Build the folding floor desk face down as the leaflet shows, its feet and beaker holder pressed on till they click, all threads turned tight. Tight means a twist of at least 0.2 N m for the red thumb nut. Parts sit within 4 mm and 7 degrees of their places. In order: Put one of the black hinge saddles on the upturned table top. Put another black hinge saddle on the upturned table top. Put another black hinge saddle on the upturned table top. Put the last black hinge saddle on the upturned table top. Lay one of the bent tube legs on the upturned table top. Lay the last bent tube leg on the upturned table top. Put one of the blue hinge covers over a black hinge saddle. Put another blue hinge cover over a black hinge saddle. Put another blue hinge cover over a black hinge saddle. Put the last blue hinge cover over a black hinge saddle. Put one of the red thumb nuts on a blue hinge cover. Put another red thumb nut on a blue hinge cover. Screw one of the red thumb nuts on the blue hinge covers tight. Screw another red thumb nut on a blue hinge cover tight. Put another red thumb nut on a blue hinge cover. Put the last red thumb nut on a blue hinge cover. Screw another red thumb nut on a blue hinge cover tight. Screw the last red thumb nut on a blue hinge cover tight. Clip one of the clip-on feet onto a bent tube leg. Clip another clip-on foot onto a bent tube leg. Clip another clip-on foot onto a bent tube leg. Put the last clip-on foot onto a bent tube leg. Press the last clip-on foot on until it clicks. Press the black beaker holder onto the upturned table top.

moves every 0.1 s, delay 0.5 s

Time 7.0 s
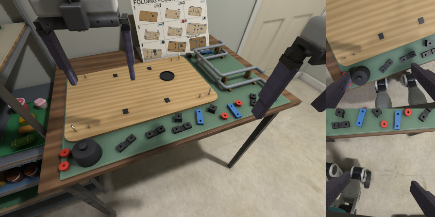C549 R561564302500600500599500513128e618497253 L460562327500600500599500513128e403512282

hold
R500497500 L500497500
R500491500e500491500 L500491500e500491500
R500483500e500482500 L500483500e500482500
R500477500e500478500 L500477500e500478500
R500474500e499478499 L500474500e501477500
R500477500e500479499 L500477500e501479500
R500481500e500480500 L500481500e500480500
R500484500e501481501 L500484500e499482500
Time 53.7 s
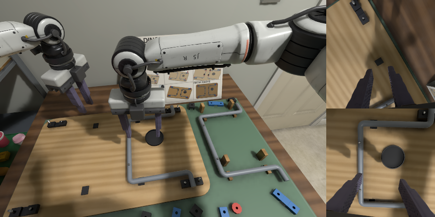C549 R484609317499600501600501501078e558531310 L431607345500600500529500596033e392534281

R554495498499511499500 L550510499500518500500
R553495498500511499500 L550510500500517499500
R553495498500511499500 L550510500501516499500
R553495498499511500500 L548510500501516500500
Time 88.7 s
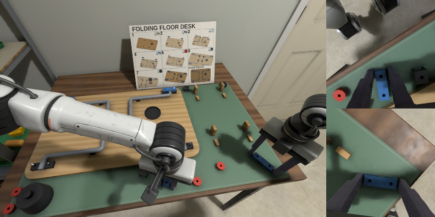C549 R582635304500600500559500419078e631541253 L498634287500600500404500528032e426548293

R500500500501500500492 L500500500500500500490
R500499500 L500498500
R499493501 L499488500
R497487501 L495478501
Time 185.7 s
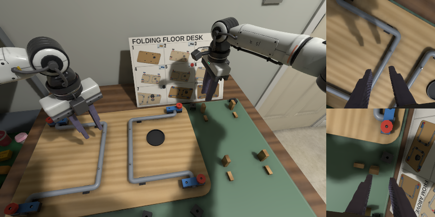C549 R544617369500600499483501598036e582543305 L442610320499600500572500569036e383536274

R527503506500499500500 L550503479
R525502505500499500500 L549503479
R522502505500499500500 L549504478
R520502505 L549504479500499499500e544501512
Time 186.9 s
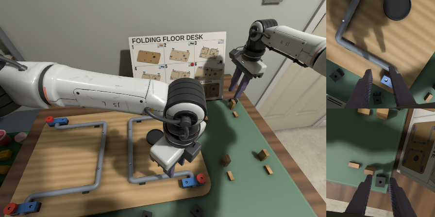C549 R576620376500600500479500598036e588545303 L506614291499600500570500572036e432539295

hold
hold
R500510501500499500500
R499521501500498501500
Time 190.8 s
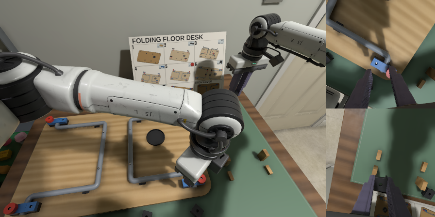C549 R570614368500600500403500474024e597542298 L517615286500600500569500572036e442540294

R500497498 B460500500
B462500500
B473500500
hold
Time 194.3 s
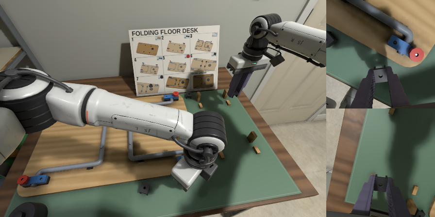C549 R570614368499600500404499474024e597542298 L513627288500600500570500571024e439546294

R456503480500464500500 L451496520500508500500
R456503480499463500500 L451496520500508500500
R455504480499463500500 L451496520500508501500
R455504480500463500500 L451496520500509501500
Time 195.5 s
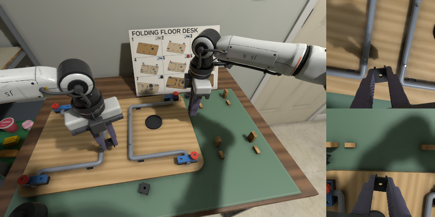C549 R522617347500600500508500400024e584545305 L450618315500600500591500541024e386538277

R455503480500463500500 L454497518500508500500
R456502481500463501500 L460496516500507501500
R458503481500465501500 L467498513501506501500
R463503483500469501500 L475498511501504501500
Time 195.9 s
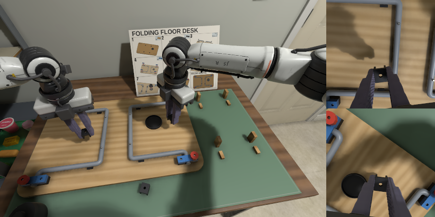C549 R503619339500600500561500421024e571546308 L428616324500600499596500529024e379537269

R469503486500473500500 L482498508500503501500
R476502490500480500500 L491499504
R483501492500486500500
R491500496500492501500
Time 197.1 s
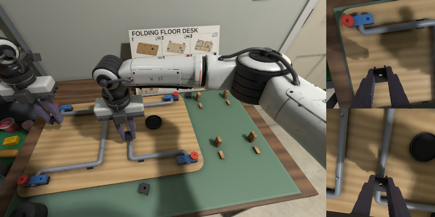C549 R466622323499600500599501513024e540547308 L400614336500600500599500513024e376537266

R500509499
R500510500
R500510500
R500510500
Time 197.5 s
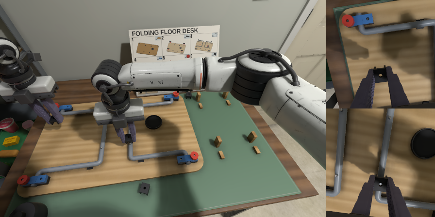C549 R466623320500600501599500513024e540547308 L400614336500600500599500513024e376537266

R500508500
R500505500
hold
hold
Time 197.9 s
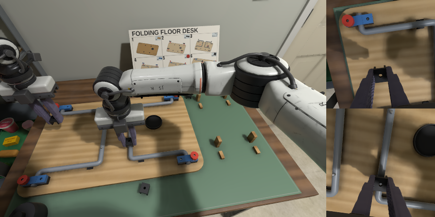C549 R467627319500600500599500513024e540549308 L401614336500600500599500513024e376537266

R500505500
R500508501
R500511501
R500514500499500500500
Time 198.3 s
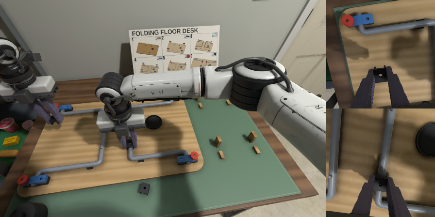C549 R467630319500600501599500513024e540551308 L401614336500600500599500513024e376537266

R501516500
R501519500
hold
hold
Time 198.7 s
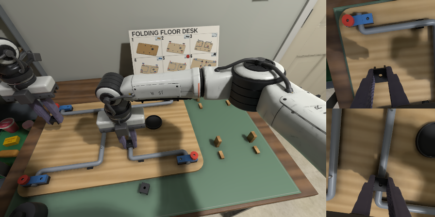C549 R466630320500600501599500513024e540551308 L400614336500600500599500513024e375537266

R501514500
R501510500
R501505500
R500502500
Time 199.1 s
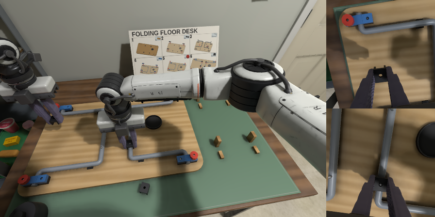C549 R466630320500600500599500513024e539551308 L400614336500600500599500513024e375537267

R500501500
hold
hold
R500501500499500500510
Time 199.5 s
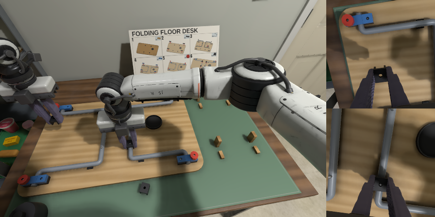C549 R467630320500600500599500513024e540551308 L400614336500600500599500513024e375537266

R501501500499500500509
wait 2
R500501500
hold
R499498500
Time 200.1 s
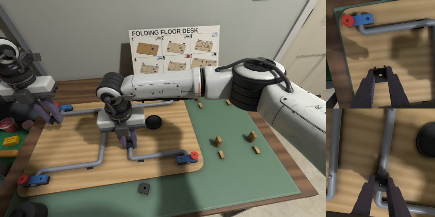C549 R467630319500600500599500513024e540551308 L401614336500600500599500513024e376537266

R500488500
R501477500500500500505
R502466501
R507461504500502500500 L502500501
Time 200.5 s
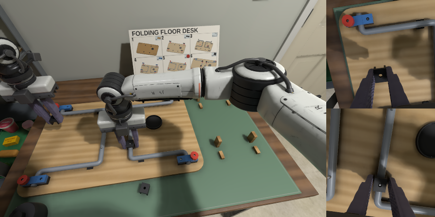C549 R467630319500600499599500513033e540551308 L401614336500600500599500513024e376537266

R520467512500509499500 L511502506
R535480520500517499500 L523505512
R542492523500521500500 L534507518
R545499524500521500500 L541509523501500500500
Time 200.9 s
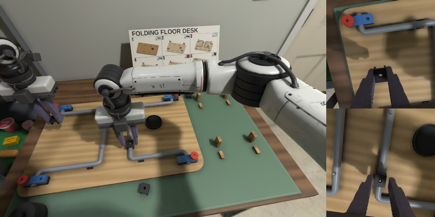C549 R467623319500600499599500513033e541548308 L401614336500600500599500513024e376537266

R545502525499521500500 L545509524
R545503525499521500500 L545509524
R544503525500521500500 L540508521
R544503525500521499500 L533507518
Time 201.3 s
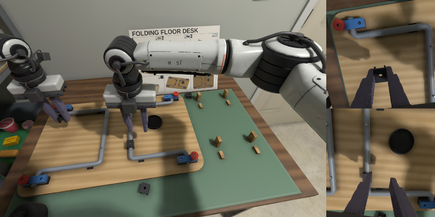C549 R478611325500600500600500495038e549541310 L407616339500600499599500513024e379538269

R544502525500521499500 L524505513
R544502524500521500500 L517504510
R545502525500521500500 L509502505
R545503525500521499500 L503500501
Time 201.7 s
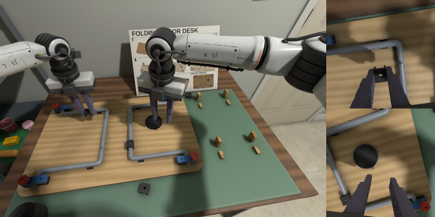C549 R498612336499600499593500464038e566541309 L427619349500600500599500513024e393540281

R544502525501521499500 L500500500
R544502525501520500500 L500500500500500499500
R544502525500520500500
R544503525500521500500
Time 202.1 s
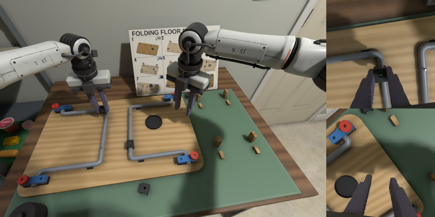C549 R518613347499600499577500436038e579542306 L437622354500600500599500513024e404543287

R542503524500520499500
R540502522500519499500
R535502519501516499500
R529502516501513500500
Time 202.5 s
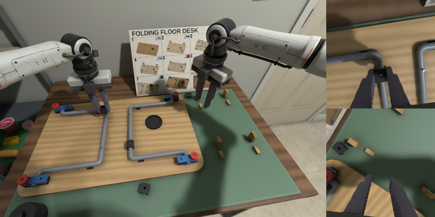C549 R538614358499600499552500415038e588542303 L437622355501600500599499513024e404543288

R522501513501511500500
R516500509500508499500
R508500505
hold
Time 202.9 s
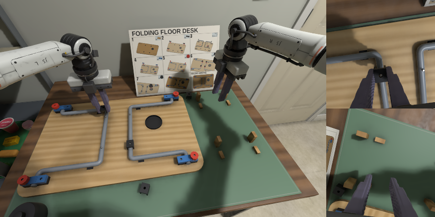C549 R556615368499600499525499403038e591543302 L437622354501600500599499513024e404543288

R500500500501500500500
hold
R500500500
hold
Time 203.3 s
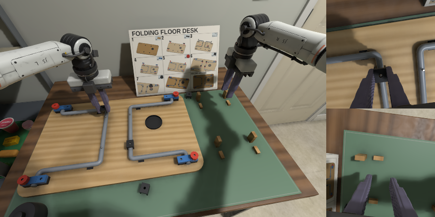C549 R565615372499600499510499401038e590543302 L437622354501600500599499513024e404543288

hold
hold
R499500501
hold
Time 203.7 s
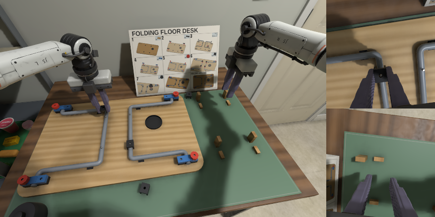C549 R565615372499600500510500401038e591543302 L437622354501600500599499513024e404543288

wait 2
L500501497
L500503494
L500503492
L501504492500501500500
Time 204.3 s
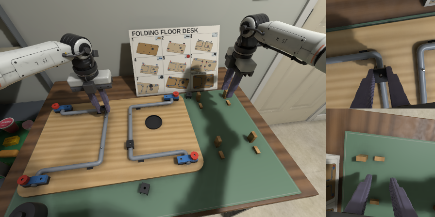C549 R565615373499600500510500401038e590543302 L437622354501600500599499513024e404543288

L501505494
L501507496499500501500
L501508498
L500508499
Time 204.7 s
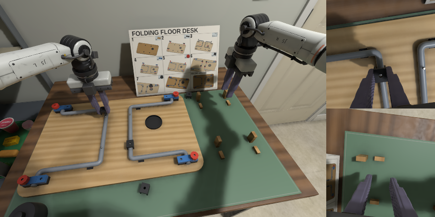C549 R565615373499600500510500401038e590543302 L437622353501600500599499513024e403543287

L500508500
L499508500
L500508500
L500508500
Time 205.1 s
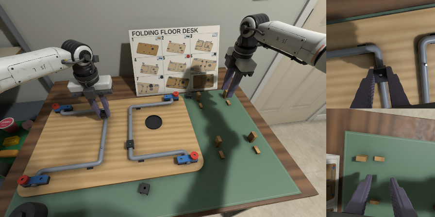C549 R565615373499600500510500401038e590543302 L438625350500600500599500512024e401544286

hold
hold
hold
L500504501
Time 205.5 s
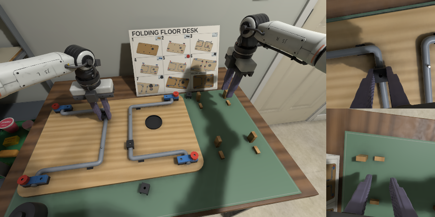C549 R565615373499600500510500401038e590543302 L438628350500600500599500513024e402545286

L500507501
L500510500
L500513500500500499500
L500516500
L500518500
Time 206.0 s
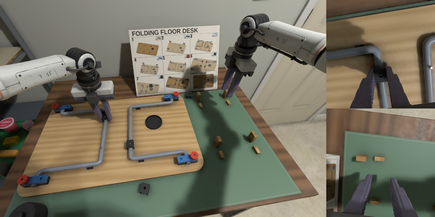C549 R565615373499600500510500401038e590543302 L438630350500600500599500512024e402546286

L500519500
L500518500
L500514500
L500509500e498499498
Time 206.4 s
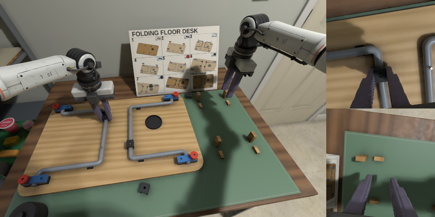C549 R565615373499600500510500401038e590543303 L437630351500600500599500513024e402547287

L500505500
L500501501
L500500501
hold
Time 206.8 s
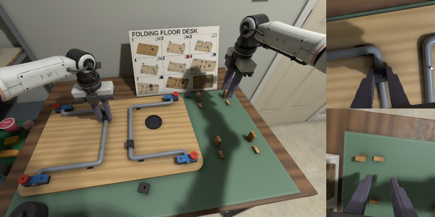C548 R565615373499600500510500401038e590543303 L437630351500600500599500513024e402547287

hold
hold
L500500500500500500510
L500500499500500500509
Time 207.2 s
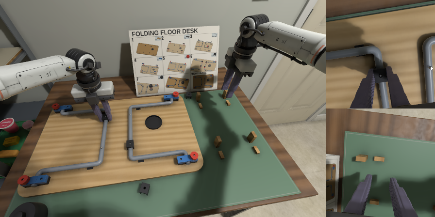C549 R565616373499600500510500401038e590543302 L437630351500600500599500513024e402546287

hold
L500500500
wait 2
L500498500
L500488500
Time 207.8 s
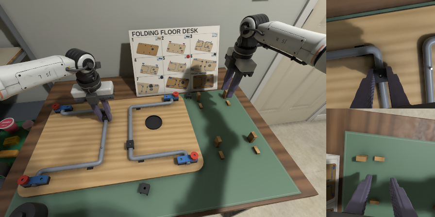C549 R565615373499600500510500401038e590543302 L438630350500600500599500513024e402546286

L500476500500500500503
L501464498
L504458494500501500500
L514468480500503501500
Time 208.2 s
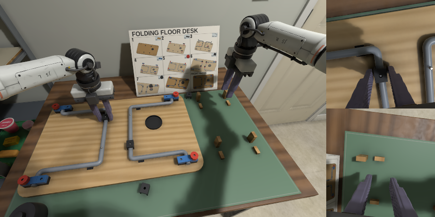C549 R565616373499600500510500401038e590543302 L438630350500600500599500513033e402546286

L523483466500506501500
L528496459500507500500
L529504457499507499500
L530508456499507500500
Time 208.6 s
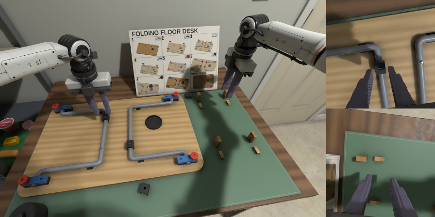C549 R565616373499600500510500401038e590543302 L438618350501600500599499513036e400541286

L531509456499507500500e500500500
L530509456499507500500e503500502
L530508456499507499500e505500503
L530508456499507499500
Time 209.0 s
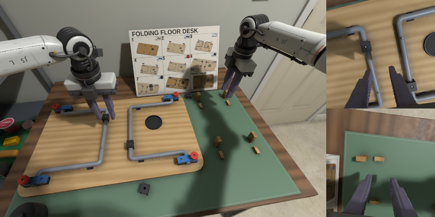C549 R565616373499600500510500401038e590543302 L448612335500600501600500504036e395536283

L529507457499507500500
L529508458499507500500
L528508460499507500500
L524506465500506499500
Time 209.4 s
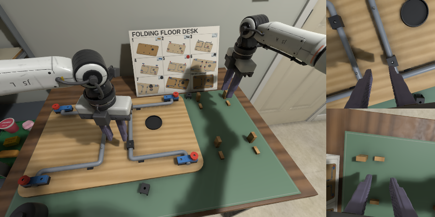C549 R565616373499600500510500401038e590543302 L461615315499600501600501493036e394536282

L520505471500504499500
L515504478499503500500
L511503484499503500500
L506501492
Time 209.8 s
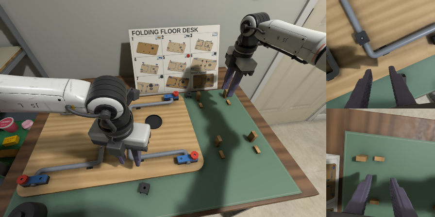C549 R565614373499600500510500401038e590543302 L473618296499600501598501482036e399536285

hold
L500500500
hold
L500502500
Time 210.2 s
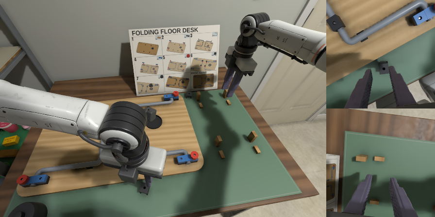C549 R565615373499600500510500401038e590543302 L481620285499600500597501476036e407538289

L500511500
L499520501
L499525501
L500525501500499500500
L500521500
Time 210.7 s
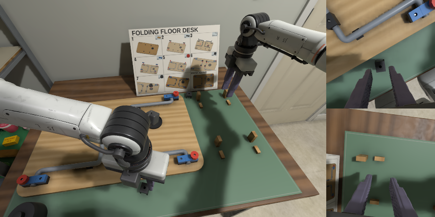C549 R565615373499600500510500401038e590543302 L482620283500600500597500475036e409538290

L500514500500500500477
L500507500
hold
hold
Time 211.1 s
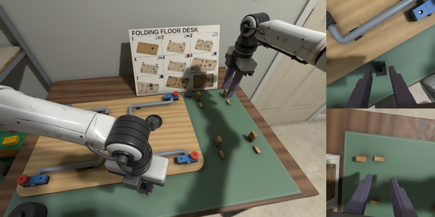C549 R565615373499600500510500401038e590543302 L482627283500600500597500475036e409543290

hold
hold
hold
hold
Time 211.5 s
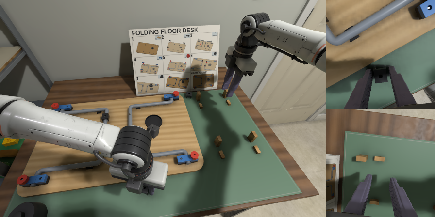C549 R565615373499600500510500401038e590543302 L482634283500600500597500476036e410547290

R500501500500502500500 L500498500
R500503500500511500500 L500487500
R501505499500521500500 L499476503
R501506499500525500500 L494471515500498500500
R501505499500524500500e500499501 L488472528500497500500
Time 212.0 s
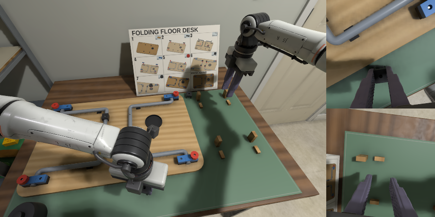C549 R565615373499600500510500401038e590543302 L482634283500600500597500476024e410547290

R500503500500515499500 L483482540499496500500
L480493547500495500500
L479500549500494500500
L480501548501494500500
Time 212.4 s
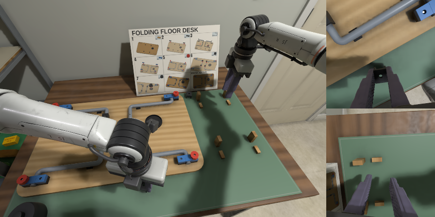C549 R565616373499600500489500401038e590543302 L481627285500600500597500476024e409544290

L482501541501495500500
L485500534501496500500
L489500527501497500500
L492501519501498501500
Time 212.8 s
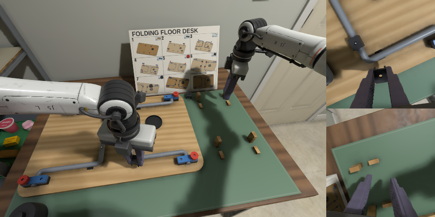C549 R565618372500600500471500404038e590544302 L474621303500600499599500483024e403539287

L496500510
hold
hold
L500500500
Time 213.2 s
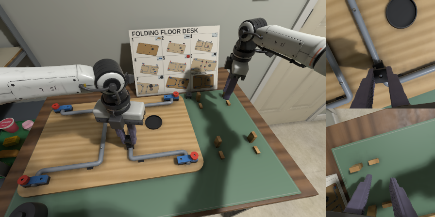C549 R565618372500600500471500404038e590544302 L467621320501600499600499490024e401540286

B501500501
B502500511
B505500528
R498500500 L499501500 B507500545
